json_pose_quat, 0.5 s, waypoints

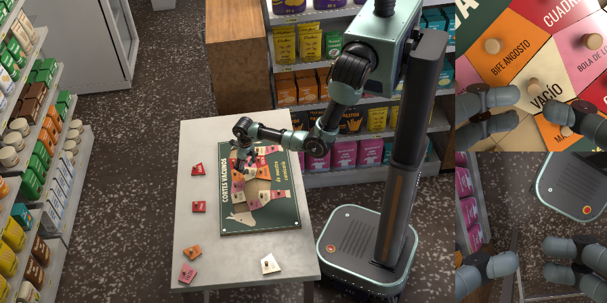R 218 -237 898, -4 4 -100, -51 86 6, 18, tips 0 -18 129, 12 17 131, -12 17 130. L 477 281 875, 2 2 -100, -20 -98 -2, 17, tips 0 18 129, 12 -17 131, -12 -17 131. Base. Camera -312 1436 2375, 43 -57 -70, -86 -50 -12
{"right": {"position": [0.218, -0.237, 0.898], "rotation": [0.014, 0.263, -0.964, -0.026], "gripper": 0.018, "thumb": [0.000, -0.018, 0.129], "index": [0.012, 0.017, 0.131], "middle": [-0.012, 0.017, 0.130]}, "left": {"position": [0.477, 0.281, 0.875], "rotation": [0.010, -0.995, 0.100, -0.009], "gripper": 0.017, "thumb": [0.000, 0.018, 0.129], "index": [0.012, -0.017, 0.131], "middle": [-0.012, -0.017, 0.131]}, "base": [0.000, 0.000, 0.000]}

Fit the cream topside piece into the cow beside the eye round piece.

{"right": {"index": [0.012, 0.017, 0.130]}, "left": {"position": [0.361, 0.434, 0.878], "rotation": [0.006, -0.998, 0.069, -0.008]}}
